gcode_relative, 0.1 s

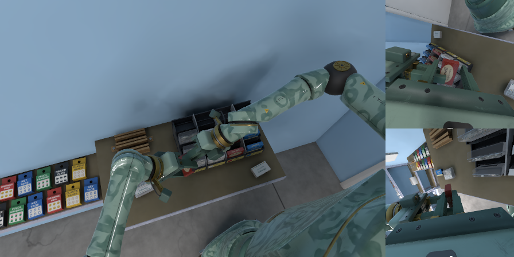R 418 123 173, 18 68 -71, -16 -69 -71, 13. L 394 145 166, -15 -69 -70, 18 68 -71, 53. Base. Camera 183 276 869, 40 -28 -87, -53 -85 3

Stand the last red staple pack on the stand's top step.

T1 G91 G1 X0.3 Y-0.4 Z-0.3 A-0.2 B0.0 C0.3 S10.4
T2 G91 G1 X0.9 Y4.0 Z4.1
